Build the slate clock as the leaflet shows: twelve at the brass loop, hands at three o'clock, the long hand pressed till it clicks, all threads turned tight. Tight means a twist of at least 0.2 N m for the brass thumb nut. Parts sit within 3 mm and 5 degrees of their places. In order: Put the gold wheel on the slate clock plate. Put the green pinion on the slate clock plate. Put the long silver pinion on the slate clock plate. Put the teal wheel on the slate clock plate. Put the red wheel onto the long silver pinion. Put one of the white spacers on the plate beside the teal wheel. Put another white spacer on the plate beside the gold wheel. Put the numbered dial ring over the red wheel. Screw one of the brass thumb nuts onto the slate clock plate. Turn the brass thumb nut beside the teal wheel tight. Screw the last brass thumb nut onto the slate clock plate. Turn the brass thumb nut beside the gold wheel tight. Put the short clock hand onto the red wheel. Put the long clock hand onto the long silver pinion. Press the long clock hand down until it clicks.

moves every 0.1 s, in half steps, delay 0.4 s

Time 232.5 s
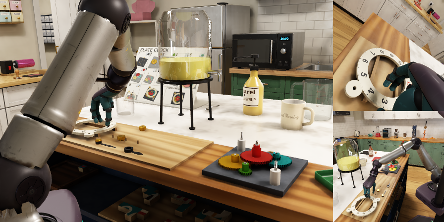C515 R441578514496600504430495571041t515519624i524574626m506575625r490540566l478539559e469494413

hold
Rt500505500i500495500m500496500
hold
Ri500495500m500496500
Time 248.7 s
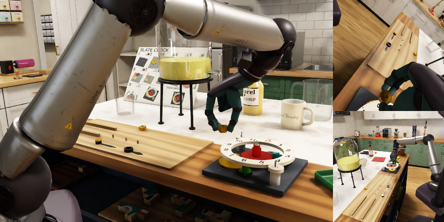C515 R533559432500600501418500557019t514530624i524563625m506563625r490543556l478542551e486491369

R554520449499482498500
R531518471499488498500
R512512486
R502504496500498500500
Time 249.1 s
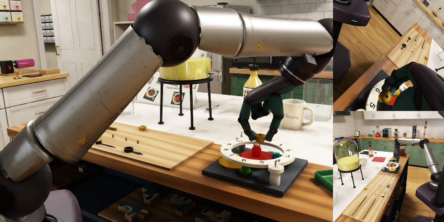C515 R551560416500600500408499540019t515530624i524563625m506563625r490542556l478542551e498503369

R499500498
hold
hold
R497510500
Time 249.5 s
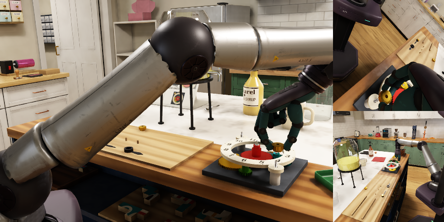C515 R557563411500600500406500534019t516529624i524564625m506563625r490543556l478542551e504509370

R497520502
R496530501
R497532500t500514496m500494498
R497528500
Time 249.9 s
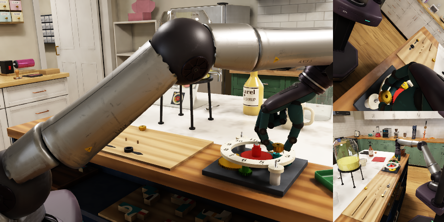C515 R557563411500600500406500534019t516529624i524564625m506563625r490542556l478542551e504510370

R499522498
R499512498
hold
hold
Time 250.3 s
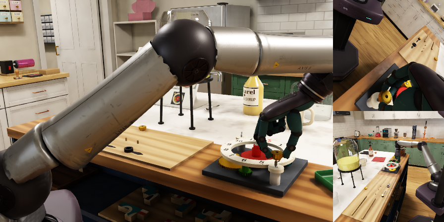C515 R556569411500600500406500534019t515530624i524564625m506563625r490543556l478542551e504510369

hold
R499504498
R499506498500502500500
R499506498500516500500
R499502498500532500500
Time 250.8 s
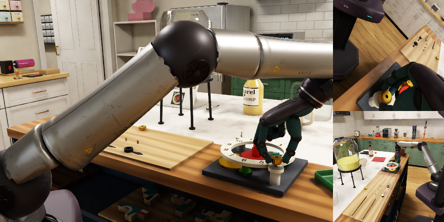C515 R556571411500600500406500534019t514530624i524564625m506563625r490543556l478542551e505511369

R499500498499556498500
R499500498499576498500t503513496m500493497
R499498498502598499500
R499498498502614499500
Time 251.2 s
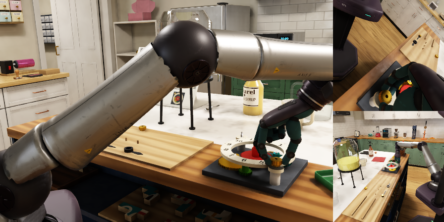C515 R556572411499600500408499538019t514530624i524564625m506563625r490543556l478542551e505511369

R499498498502622499500
R499498498500626500500e401418489
R499498498502626499500
R499498498502626499500
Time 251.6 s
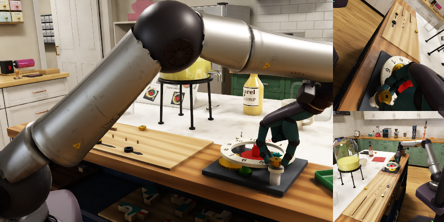C515 R556572411500600500434500575019t515530624i524564625m506563625r490543556l478542551e499504362

R499498498500626497500
R499500498499626498500
R499498498499618498500
R499498498500608497500
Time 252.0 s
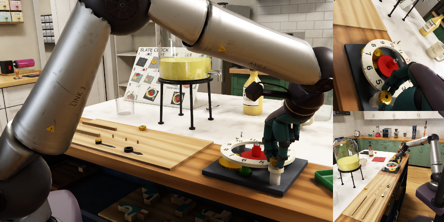C515 R556572411499600500503500600019t515529624i524563625m506563625r490543556l478542551e483490359

R499500498500598497500
R500500500500590497500
R500498500500584500500
R500498500500582500500
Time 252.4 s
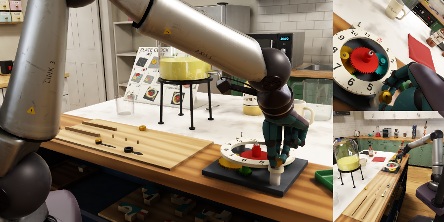C515 R556572411499600499569501573019t515529624i524563625m506563625r490543556l478542551e466480366

R500498500500584500500
R500498500499586498500
R500498500497594500500
R500498500497606500500
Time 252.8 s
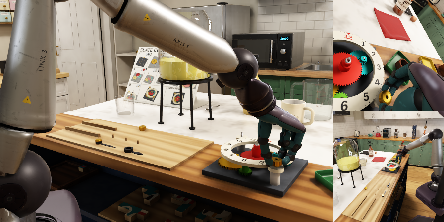C515 R556572411499600500596501527019t514529624i524563625m506563625r490543556l478542551e457478377

R502498499497618500500t504515496m500495498
R500498500496624498500
R500498500497628500500
R500498500497628500500
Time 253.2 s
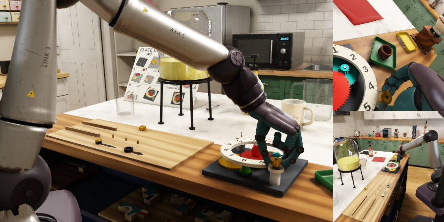C515 R556572411499600501597501476019t514529624i524563625m506563625r490543556l478542551e453479391

R500498500498628501500
R500498500498626501500
R500498500500622503500
R500498500500610503500
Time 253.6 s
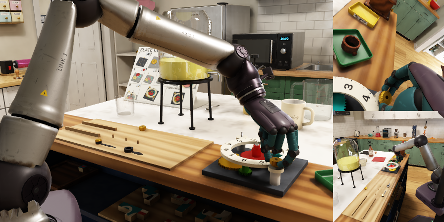C515 R556572411501600501556501417019t514529624i523562625m507563625r490543556l478542551e457487409

R500498500501594504500
R499498498501574502500
R499498498501552502500t506514496m499493497
hold
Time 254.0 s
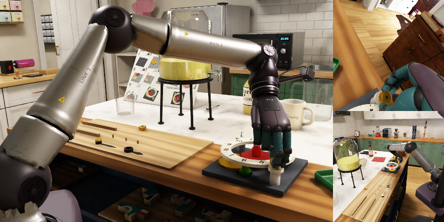C515 R556572411501600500486500401019t513529624i523562625m507563625r490543556l478542551e470501421

hold
hold
hold
R500498497501498502500t502508498i499495498m500496499
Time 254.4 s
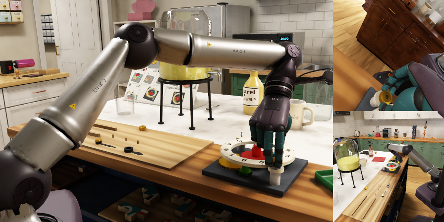C515 R556572411501600499447500415019t514530624i524563625m506564625r490543556l478542551e481510421

R500496497501494502500t500501500i500499500m500499500
R500494497501476502500t500498500i500502500m500502500
R500494497501452502500t500496500i500504500m500504500
R499494498501416502500t500492500i500509500m500508500r500499502l500499501
R497498500501388502500t500493500m500508500r500499504l501498503
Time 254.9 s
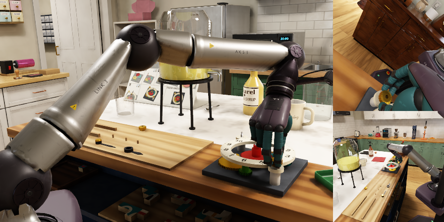C515 R556572411501600499445500417019t515529624i523563625m506563625r490543556l478542551e482510421

R497498500498370501500t500496500i500505500m500505500r500499503l501498506
R497498500498362501500r500499506
R497500500498360501500l500500503
R497500500500360500500r500499505l500500502
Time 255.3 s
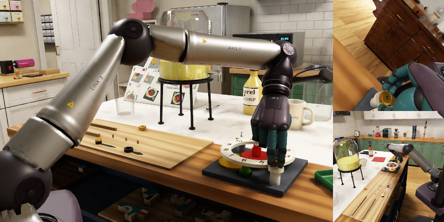C515 R557571411500600500466500406029t515525624i524568625m506568625r490542557l478542551e477506421

R496500501500360500500r500500502l500500502
R496500501500362497500r500500502
R497500500500376497500
R497498500500392497500
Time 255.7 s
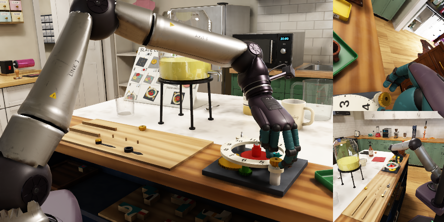C515 R557571411499600500542500409038t515521624i524573625m506573625r490540563l479540557e461491414

R499498498500404497500
R499496498500410497500
R499496496502416499500
R500494497502418499500
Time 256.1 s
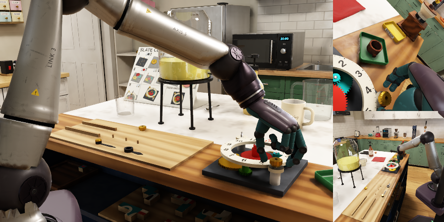C515 R556572411499600500595501468038t515521624i524573625m506573625r490540566l478540559e453480396

R500496497500414500500
R502496499502408499500
R502496499503404500500
R500494500504392499500
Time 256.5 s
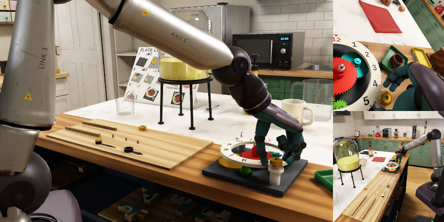C515 R556572411499600499598501522038t515521624i524573625m506573625r490540566l478540559e455478381

R500494500504378499500
R499496498506366501500
R499496498504362502500e615570465
R498498497502360503500
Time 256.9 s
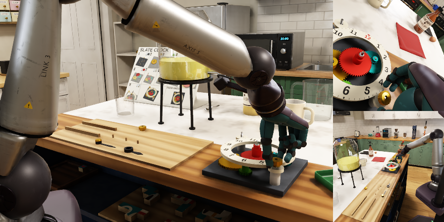C515 R556572411500600498574502567038t515521624i524573625m506573625r490540566l478540559e463479369

R498498497501360502500
R499500496501360502500
R499500496501362502500
R498500497500378503500
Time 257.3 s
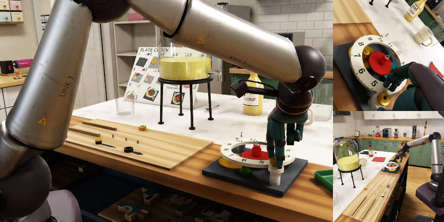C515 R557571412501600499508501600038t515521624i524573625m506573625r490540566l478540559e479488360

R499498498500400503500
R498498497500434503500
R498498497498466501500
hold
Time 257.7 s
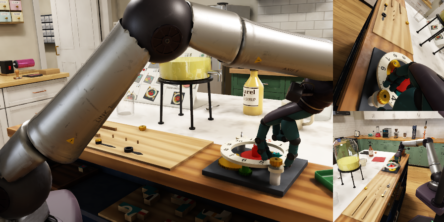C515 R557571411501600500432501573038t515521624i524573625m506573625r490540566l478540559e497502362

R497498500498496501500
hold
hold
hold
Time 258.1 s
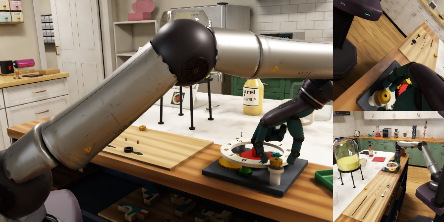C515 R557571411500600501406500535038t515521624i524573625m506573625r490540566l478540559e504510369

R496502498t500505500i500495500m501495500
R496504498
R496506498t500505500i500495500m500495500
Rt500504500i500495500m500495500
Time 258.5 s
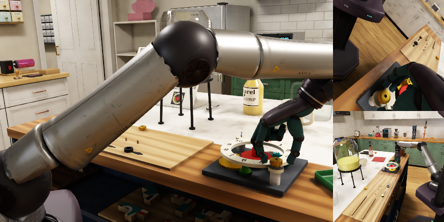C515 R557571411500600500406500534038t515521624i524573625m506573625r490540566l478540559e505511370

R496504498t500504500i500495500m500495500
Rt500504500i500494500m500495500
R499500498t500501500i500499500m500495500
R499500498500502500500t501504499i500497499m500498499
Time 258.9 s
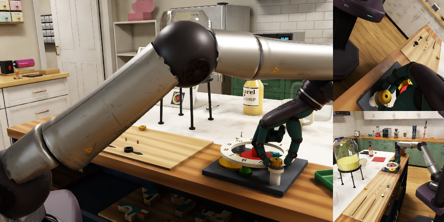C515 R556572411500600500406500534027t515526624i524568626m506568625r490540566l478540559e505511370

R499500498500506500500t501510497i499495498m500497498r500500497l501500498
R499500498500514500500t502515496i499492498m499494497
R499498498500524500500i499493498r500500497l501500497
R499498498500538500500i499492498m500493498r500500497
R498498497500556500500m500494498r500500497l500500498
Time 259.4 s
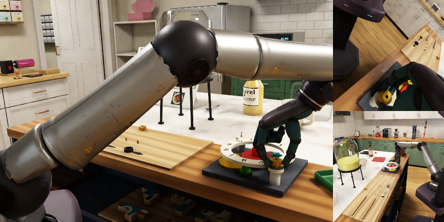C515 R556572411500600500406500534022t515528624i524565626m507564626r490540566l478540559e505511370

R498498497502576499500t502511497i499493498m500495498r500500497l500500498
R498498497502596499500t502510497i499494498m500496498r500500497l500500498
R499498498502612499500t503511497i498493498l500501498
R497498500500622500500t503513497m500495498r500501497l500501498
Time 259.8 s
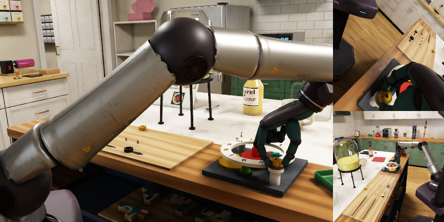C515 R556572411499600500411500545019t514530624i524564626m506563625r490540562l479540556e503509367

R497498500500626500500t503514496i498492498l500501498
R497498500500626500500t503514496
R497498500502626499500i499493498r499501499l500501499
R497498500500626497500
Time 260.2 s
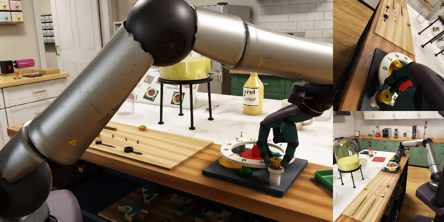C515 R556573411500600500445500583019t514529624i524564625m506563625r490540559l479540553e495500360

R497498500499624498500
R497498500499614498500t504514496r500502499
R497498500500604497500
R497498500500596497500
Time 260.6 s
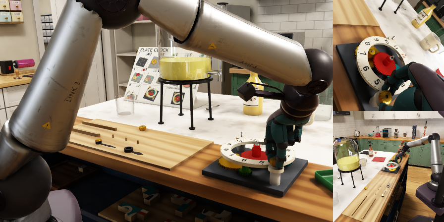C515 R556573411499600500516500599019t514529624i524563625m506562625r490541557l478541551e478487360

R498498501500588497500
R497498502499584498500
R498498504499582498500
R500498503499584498500
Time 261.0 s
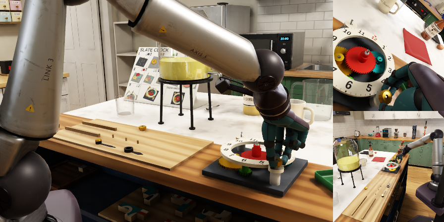C515 R556573411499600499575501566019t514529624i524563625m506562625r490543556l478542551e463479369

R500498503499586498500e477514598
R500498503499594498500
R500498503497606500500
R501496502497618500500
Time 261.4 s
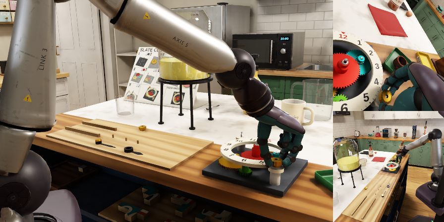C515 R556573411499600500598501520019t514529624i524564625m506563625r490543556l478542551e456477381

R501496502496624498500
R501496502496626498500
R501496502497626500500
R501498502497626500500
